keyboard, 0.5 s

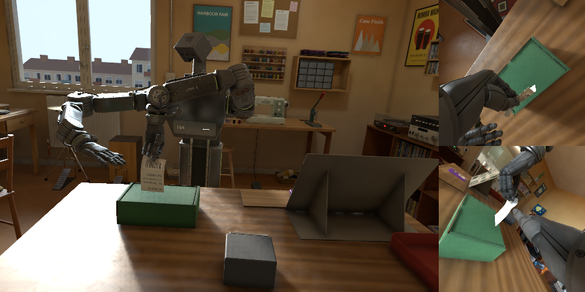R -345 348 918, 36 91 -19, 80 -41 -44, 23, tips 47 87 63, 22 118 84, 3 127 88, -14 121 82, -34 104 71. L -193 289 912, -9 74 -67, -1 -67 -74, 0, tips 13 -35 105, 17 -43 106, 3 -45 105, -11 -39 102, -23 -40 91. Base. Camera 494, 1 25 97, 100 -6 0

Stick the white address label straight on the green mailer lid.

R> index -1 1 0 L> f30 w2 q4 thumb 1 -1 0
